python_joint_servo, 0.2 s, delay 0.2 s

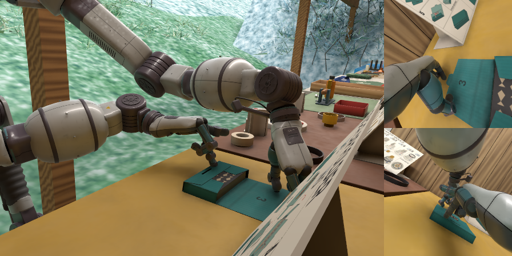R joints 41 -1 -66 90 -49 -65 73, 654 281 38, 65 8 -76, 75 8 65, 0, tips 82 107 103, 27 60 154, 9 54 93. L joints 58 28 -29 68 52 -67 -34, 850 281 5, 0 13 -99, -73 67 9, 30, tips 24 -23 135, 24 -93 136, 8 -54 93. Torso joints 523. Base. Camera 1030 -337 335, -55 78 -28, 81 59 5
right.servo_j([0.713, -0.016, -1.149, 1.564, -0.852, -1.128, 1.271])
right.gripper.move(0.000)
right.move_thumb(0.082, 0.107, 0.103)
right.move_index(0.027, 0.060, 0.154)
right.move_middle(0.009, 0.054, 0.093)
left.servo_j([1.006, 0.491, -0.510, 1.181, 0.905, -1.168, -0.588])
left.gripper.move(0.030)
left.move_thumb(0.024, -0.023, 0.135)
left.move_index(0.024, -0.093, 0.136)
left.move_middle(0.008, -0.054, 0.093)
torso.move(0.523)
base.move(0.000, 0.000, 0.000)

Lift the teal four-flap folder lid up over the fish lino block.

right.servo_j([0.714, -0.017, -1.149, 1.551, -0.851, -1.124, 1.274])
right.move_thumb(0.033, 0.052, 0.096)
right.move_index(0.028, 0.052, 0.150)
left.servo_j([0.998, 0.497, -0.509, 1.197, 0.904, -1.174, -0.582])
left.gripper.move(0.031)
left.move_thumb(0.024, -0.022, 0.135)
left.move_index(0.024, -0.093, 0.137)
